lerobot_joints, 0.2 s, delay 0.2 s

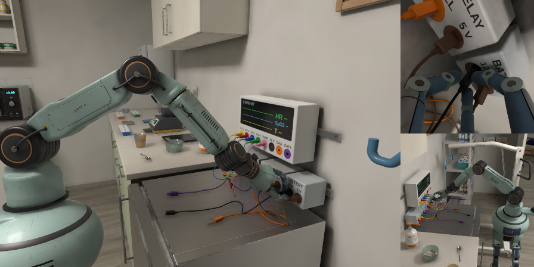R joints 109 56 85 120 22 -69, -227 -745 83, -1 -80 -60, -87 -29 40, 19, tips 0 -18 146, 14 8 145, -16 10 146. Torso joints 281. Base. Camera -850 -195 483, 90 -36 -24, -37 -93 0
{"j1.pos": 109.4, "j2.pos": 56.1, "j3.pos": 85.2, "j4.pos": 120.5, "j5.pos": 22.3, "j6.pos": -68.5, "grip.pos": 13, "thumb_x.pos": 0.0, "thumb_y.pos": -18.3, "thumb_z.pos": 146.3, "index_x.pos": 13.7, "index_y.pos": 7.6, "index_z.pos": 145.2, "middle_x.pos": -16.0, "middle_y.pos": 9.5, "middle_z.pos": 146.1, "t1.pos": 281.2, "forward.pos": 0.0, "left.pos": 0.0, "turn_left.pos": 0.0}

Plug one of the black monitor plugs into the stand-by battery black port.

{"j1.pos": 110.3, "j2.pos": 60.2, "j3.pos": 94.3, "j4.pos": 150.5, "j5.pos": 46.6, "j6.pos": -98.9, "grip.pos": 15, "thumb_x.pos": 0.0, "thumb_y.pos": -17.1, "thumb_z.pos": 146.7, "index_x.pos": 14.3, "index_y.pos": 8.1, "index_z.pos": 146.6, "middle_x.pos": -14.8, "middle_y.pos": 8.6, "middle_z.pos": 146.7, "t1.pos": 281.2, "forward.pos": 0.0, "left.pos": 0.0, "turn_left.pos": 0.0}
